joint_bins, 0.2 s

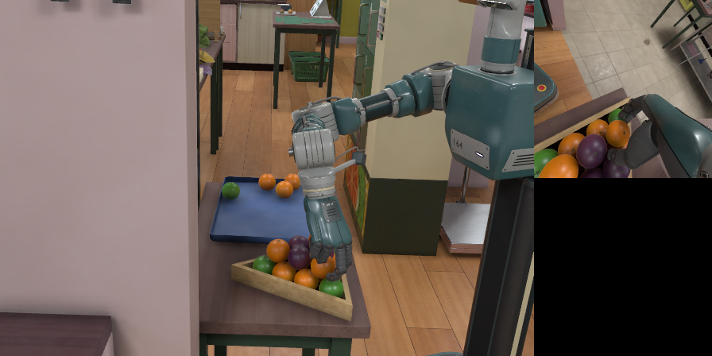R joints 75 6 -75 78 82 -84 -31, 506 137 845, 5 -31 -95, -17 93 -32, 55, tips 15 11 125, 24 81 126, 7 81 126, -10 40 60, -22 40 54. Torso joints 595. Camera 973 1044 1419, -33 -87 -37, -94 34 3

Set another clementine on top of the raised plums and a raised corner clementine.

129 127 128 127 128 127 128 145 128 129 128 128 128 128 128 128 128 128 128 128 128 127 129 128
